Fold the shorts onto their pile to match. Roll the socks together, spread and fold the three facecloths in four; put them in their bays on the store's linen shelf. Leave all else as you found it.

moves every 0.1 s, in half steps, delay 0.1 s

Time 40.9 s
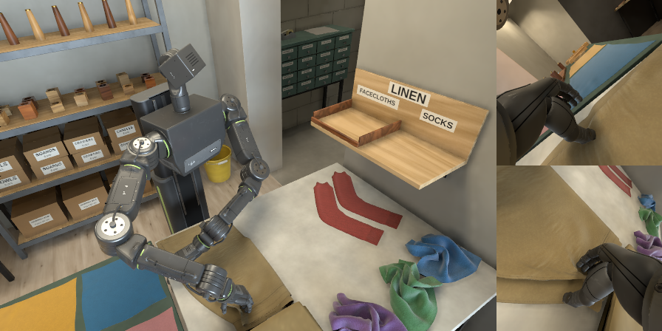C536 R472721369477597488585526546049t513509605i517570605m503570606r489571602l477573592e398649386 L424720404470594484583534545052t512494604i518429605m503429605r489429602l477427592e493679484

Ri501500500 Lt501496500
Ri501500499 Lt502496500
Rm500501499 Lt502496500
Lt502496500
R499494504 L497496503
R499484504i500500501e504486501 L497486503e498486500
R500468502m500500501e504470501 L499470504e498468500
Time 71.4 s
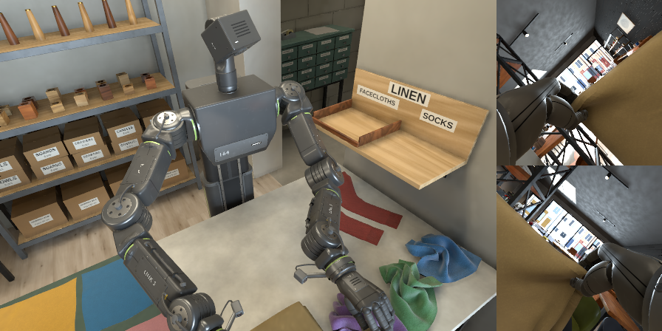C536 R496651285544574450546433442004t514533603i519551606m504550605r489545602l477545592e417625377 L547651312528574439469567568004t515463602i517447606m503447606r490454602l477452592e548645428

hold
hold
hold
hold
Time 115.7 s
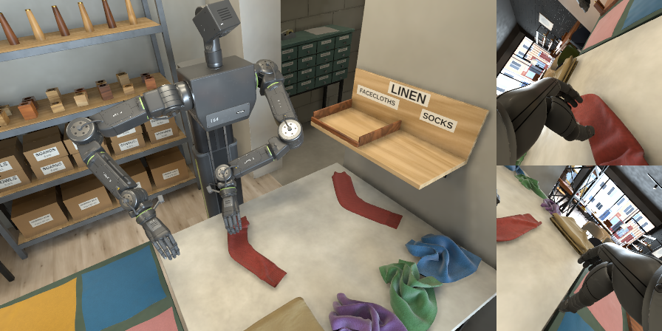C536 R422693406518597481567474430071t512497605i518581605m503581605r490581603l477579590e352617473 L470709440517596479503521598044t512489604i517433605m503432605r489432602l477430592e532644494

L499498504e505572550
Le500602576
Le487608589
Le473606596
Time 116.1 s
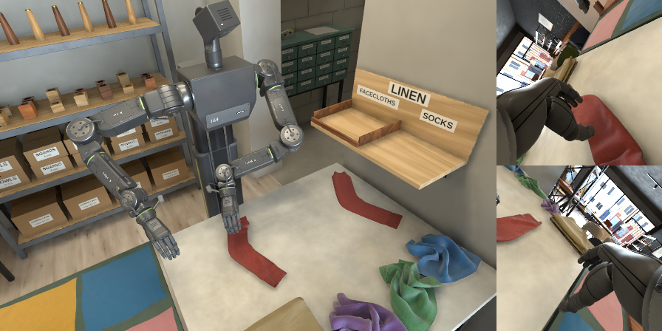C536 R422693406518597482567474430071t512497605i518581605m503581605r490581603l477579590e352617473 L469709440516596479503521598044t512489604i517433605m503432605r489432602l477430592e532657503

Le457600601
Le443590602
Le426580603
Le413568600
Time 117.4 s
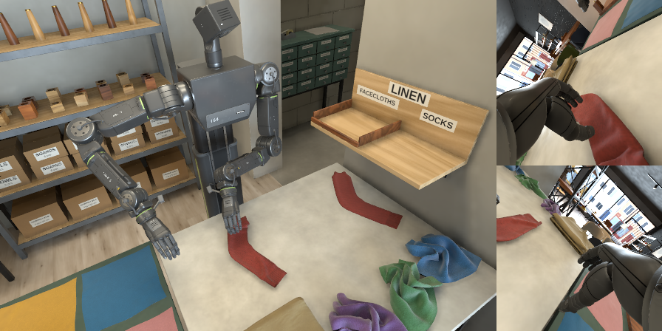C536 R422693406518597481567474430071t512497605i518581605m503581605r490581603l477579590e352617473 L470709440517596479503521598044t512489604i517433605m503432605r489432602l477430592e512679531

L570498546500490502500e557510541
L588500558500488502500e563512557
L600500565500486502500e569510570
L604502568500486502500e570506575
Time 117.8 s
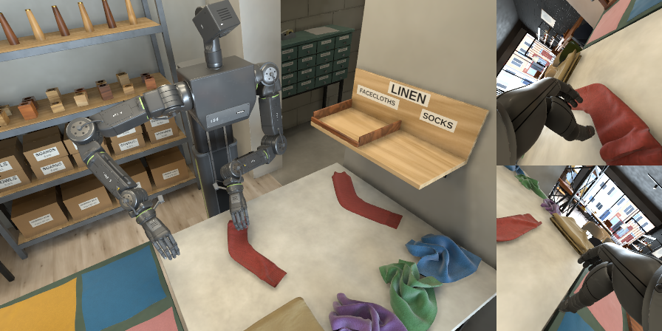C536 R422693406518597481567474430071t512497605i518581605m503581605r490581603l477579590e352617473 L480709447517596480498521598044t512489604i517433605m503432605r489432602l477430592e522681539

L604500568500484502500e569502577
L603502570500484502500e567496578
L603502570500484502500e567490578
L603504570502484502500
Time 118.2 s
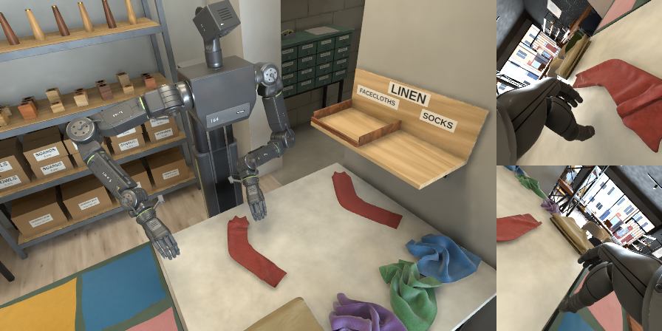C536 R422693406518597482567474430071t512497605i518581605m503581605r490581603l477579590e352617473 L495709456517597480491521597044t512489604i517433605m503432605r489432602l477430592e530681549

L603504570502486502500
L603504570504488501500
L603504570504492499500
L602508569507494497500e575456570
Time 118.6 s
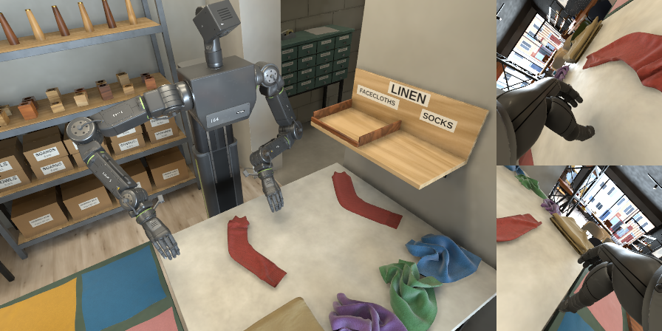C536 R422693406518597481567474430071t512497605i518581605m503581605r490581603l477579590e352617473 L513710469517597483482520596044t512489604i517433605m503432605r489432602l477430592e544676565

L601510571509494498500
L602510569509494498500
L601512571508494500500
L601512571508494500500
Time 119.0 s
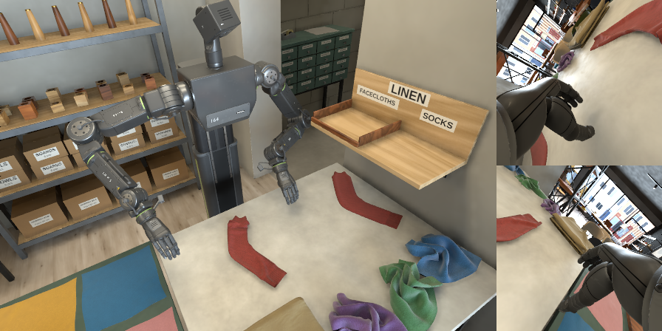C536 R422693406518597482567474430071t512497605i518581605m503581605r490581603l477579590e352617473 L530712480518598487479516596044t512489604i517433605m503432605r489432602l477430592e555668576

L601514573508494500500
L597514570507494497500e558422552
L583512559507496497500e548430541
R500498502 L563510547e535444528
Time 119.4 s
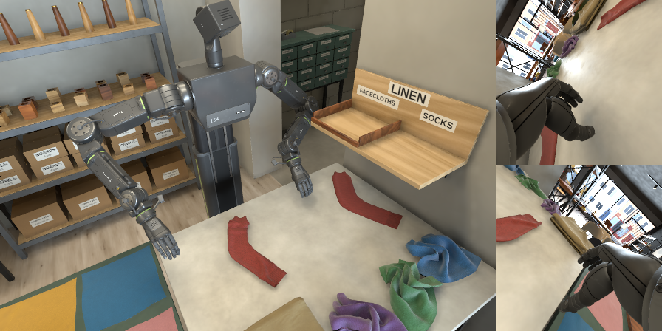C536 R422693406518597482567474430071t512497605i518581605m503581605r490581603l477579590e352617473 L544714490518598492476513596044t512489604i517433605m503432605r489432602l477430592e563659583

L539506529
hold
hold
hold
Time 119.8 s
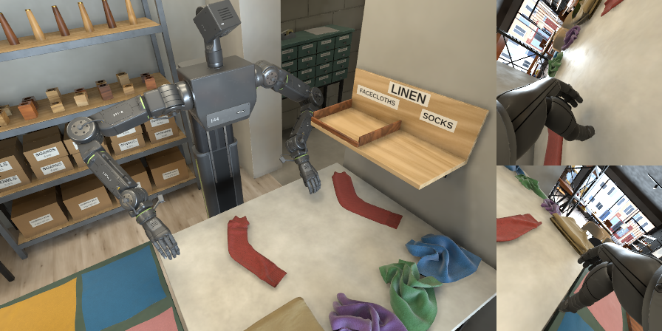C536 R422693406518597481567474430071t512497605i518581605m503581605r490581603l477579590e352617473 L552715496519598494476511596044t512489604i517433605m503432605r489432602l477430592e567651587

hold
hold
hold
L500500500
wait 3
L498500502
Le477520513
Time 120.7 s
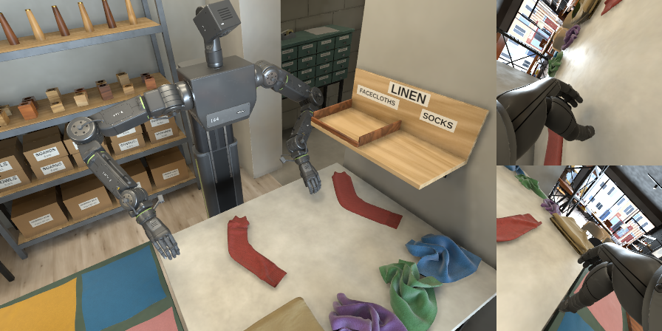C536 R422693406518597481567474430071t512497605i518581605m503581605r490581603l477579590e352617473 L552715496519598494476511596044t512489604i517433605m503432605r489432602l477430592e567652587

Le448540530
L498498502e420556540
Le401562542
Le388564535
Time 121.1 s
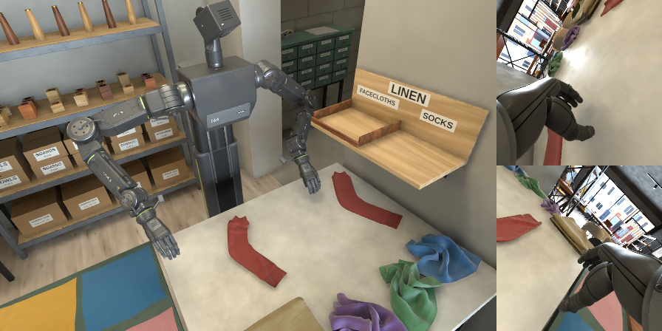C536 R422693406518597481567474430071t512497605i518581605m503581605r490581603l477579590e352617473 L551715495519598494476511596044t512489604i517433605m503432605r489432602l477430592e557659592

Le378564526
Le369562516
Le379554508
L501502504
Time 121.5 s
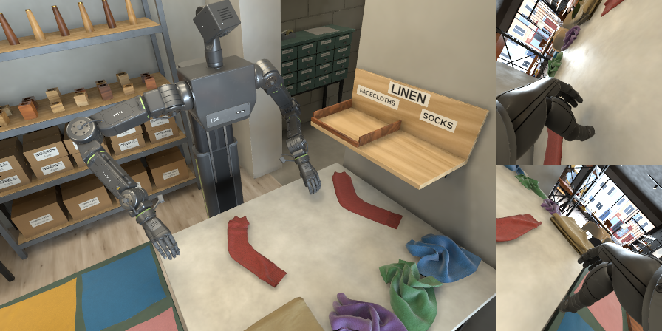C536 R422693406518597481567474430071t512497605i518581605m503581605r490581603l477579590e352617473 L552715495519598494476511596044t512489604i517433605m503432605r489432602l477430592e538669595

hold
hold
hold
hold
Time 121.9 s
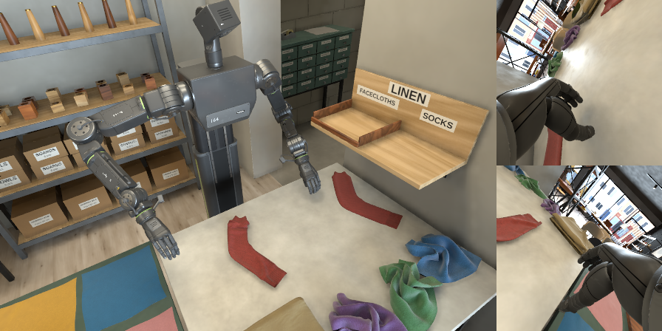C536 R422693406518597481567474430071t512497605i518581605m503581605r490581603l477579590e352617473 L552715496519598494475511596044t512489604i517433605m503432605r489432602l477430592e533671596

hold
L516500512502500500500
L532502523502502498500
L553504538504506499500
L567506548507508497500
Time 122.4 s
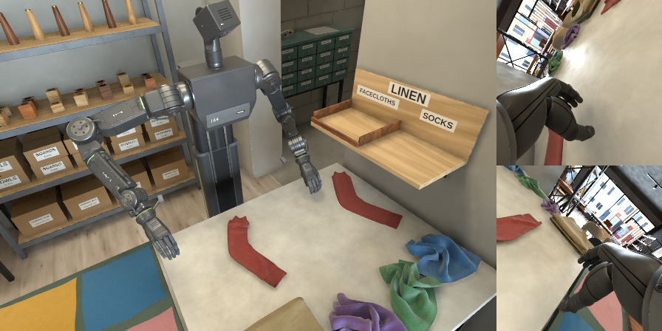C536 R422693406518597481567474430071t512497605i518581605m503581605r490581603l477579590e352617473 L554716497520598495476510597044t512489604i517433605m503432605r489432602l477430592e536668598

L577506552507508497500
L583508553507508495500
L583508553507508495500
L583508553507510495500
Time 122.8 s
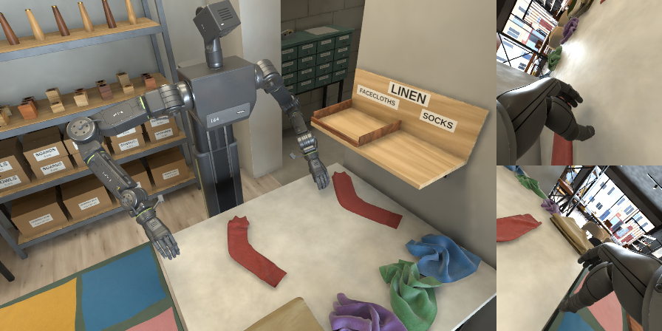C536 R422693406518597481567474430071t512497605i518581605m503581605r490581603l477579590e352617473 L566717505521598497481507598044t512489604i517433605m503432605r489432602l477430592e547659603

L583508551507510495500
L583510551507510495500
L585510549508510493500
L581512549508510493500
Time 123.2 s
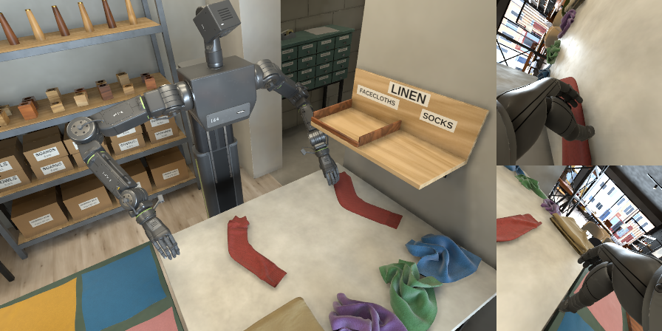C536 R422693406518597481567474430071t512497605i518581605m503581605r490581603l477579590e352617473 L578718513523597500486504599044t512489604i517433605m503432605r489432602l477430592e555650605

L569510542506508493500
L554508532505506495500
L533504519503504497500
hold
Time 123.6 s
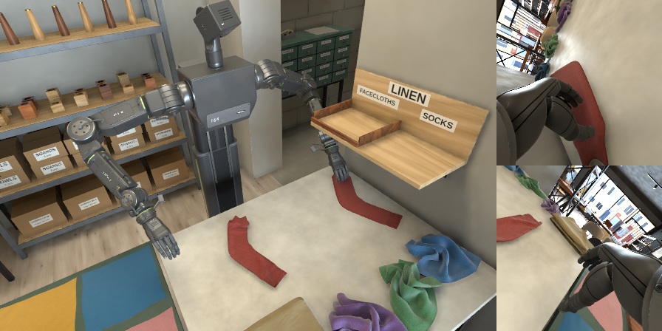C536 R422693406518597481567474430071t512497605i518581605m503581605r490581603l477579590e352617473 L591720520526596502491500600044t512489604i517433605m503432605r489432602l477430592e563640605

hold
hold
hold
L503502503500504498500
L507504506501506496500
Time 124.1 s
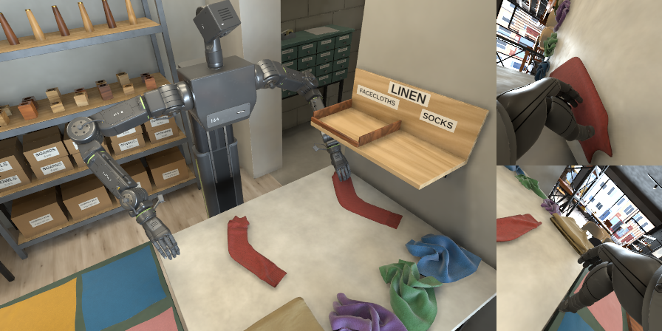C536 R422693406518597481567474430071t512497605i518581605m503581605r490581603l477579590e352617473 L592721521527596502492500600044t512489604i517433605m503432605r489432602l477430592e564639604

L509508506501510496500
L508508508499510496500
L507506506
hold
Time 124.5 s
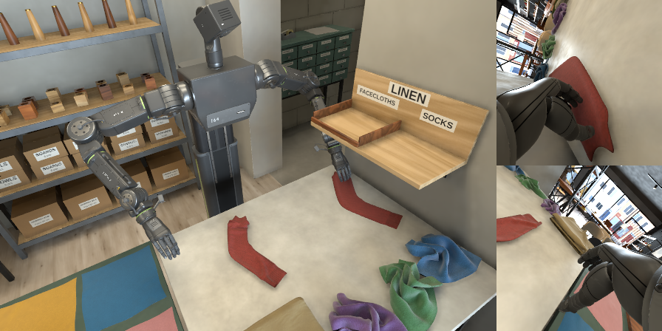C536 R422693406518597481567474430071t512497605i518581605m503581605r490581603l477579590e352617473 L593722521529596501497500600044t512489604i517433605m503432605r489432602l477430592e565638604

hold
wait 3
L500502500
hold
L500504502
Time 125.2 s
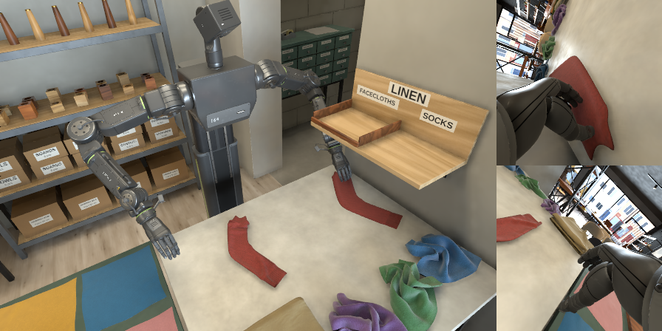C536 R422693406518597481567474430071t512497605i518581605m503581605r490581603l477579590e352617473 L594722522529596500497500600044t512489604i517433605m503432605r489432602l477430592e566638604

L500504502
L502504502
L502504500
L502504500
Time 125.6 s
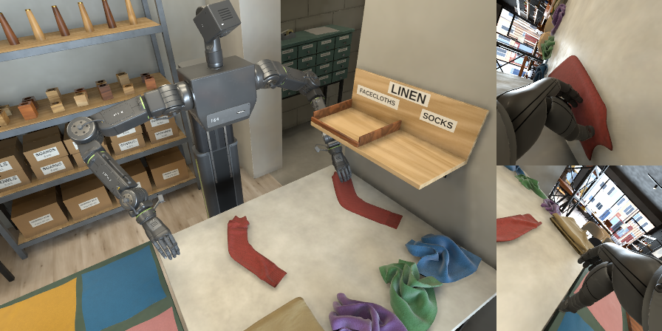C536 R422693406518597481567474430071t512497605i518581605m503581605r490581603l477579590e352617473 L594723522529596500497500600044t512489604i517433605m503432605r489432602l477430592e566638603

L502504500
L502506502
hold
hold
